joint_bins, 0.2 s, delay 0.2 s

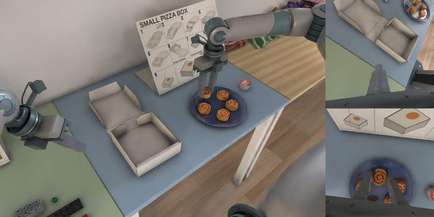R joints 97 42 -99 106 94 -85 62, 589 -215 786, 0 0 -100, 4 -100 0, 42. L joints 81 68 -69 112 111 -82 1, 527 305 863, 2 -47 -88, -68 -65 33, 0. Torso joints 521. Base. Camera 71 332 1421, 59 -39 -71, -54 -84 1

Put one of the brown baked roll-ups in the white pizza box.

128 108 130 124 129 129 144 83 127 128 128 128 127 129 128 1 130 128 128 128
